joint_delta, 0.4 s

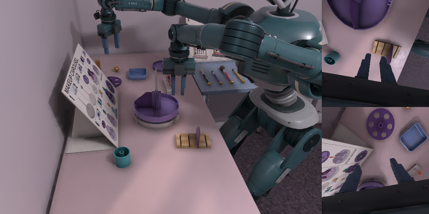R joints 103 63 -95 68 -88 99 -123, 499 -492 976, -1 -2 -100, -79 -61 2, 66. L joints 113 -3 -104 94 -71 81 -20, 360 -73 943, 6 11 -99, -93 38 -1, 22. Torso joints 331. Base. Camera 731 677 1441, -31 -77 -56, -93 38 0

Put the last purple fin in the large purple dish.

L508492410651439505625500 B500500500
